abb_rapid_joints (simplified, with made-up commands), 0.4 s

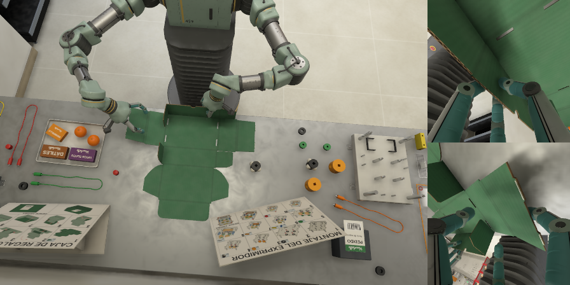R joints 79 50 -74 86 135 -97 -146, 544 -231 76, 1 47 -88, -86 -44 -24, 86, tips 0 -51 146, 45 26 147, -44 25 147. L joints 91 32 -91 110 120 -92 -76, 455 66 59, 0 -21 -98, 100 -2 0, 0, tips 0 8 146, 5 -6 144, -5 -6 146. Torso joints 330. Base. Camera 951 102 1149, -30 0 -95, -7 100 2
T_ROB_R: MoveAbsJ [79.3,49.6,-73.5,86.5,134.6,-97.0,-145.6], v10, fine, tool0;
T_ROB_R: g_MoveTo 86.4;
T_ROB_R: Set_thumb [0.0,-51.3,146.3];
T_ROB_R: Set_index [44.5,25.9,146.6];
T_ROB_R: Set_middle [-44.0,25.5,146.6];
T_ROB_L: MoveAbsJ [90.7,31.7,-91.3,110.3,119.9,-91.9,-75.8], v10, fine, tool0;
T_ROB_L: g_MoveTo 0.0;
T_ROB_L: Set_thumb [0.0,7.5,145.9];
T_ROB_L: Set_index [5.4,-5.8,144.4];
T_ROB_L: Set_middle [-5.0,-5.8,145.7];
Set_torso [329.9];
Set_base [0.0,0.0,0.0];

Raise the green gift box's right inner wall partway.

T_ROB_R: MoveAbsJ [88.4,43.9,-75.9,88.5,137.8,-101.7,-133.2], v200, fine, tool0;
T_ROB_R: g_MoveTo 85.8;
T_ROB_R: Set_index [43.3,25.4,146.5];
T_ROB_R: Set_middle [-44.3,25.2,146.1];
T_ROB_L: MoveAbsJ [89.7,31.6,-91.3,108.9,119.4,-91.9,-77.1], v20, fine, tool0;
T_ROB_L: g_MoveTo 17.6;
T_ROB_L: Set_thumb [0.0,-12.3,133.7];
T_ROB_L: Set_index [-15.1,8.9,128.1];
T_ROB_L: Set_middle [18.0,10.0,126.4];
Set_base [0.0,-0.1,0.0];
